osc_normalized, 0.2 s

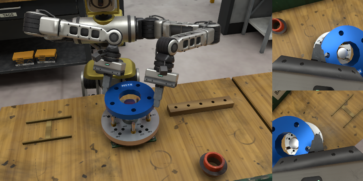R 436 13 174, 44 -21 -87, -42 -91 1, 0. L 520 201 175, 46 -19 -87, -40 -92 -1, 0. Camera 1223 98 841, -76 3 -65, 5 100 -1

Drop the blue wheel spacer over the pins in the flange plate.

[-0.013, -0.002, -0.028, -0.020, 0.004, -0.018, 1.00, -0.005, -0.006, -0.035, -0.015, 0.002, -0.018, 0.99]
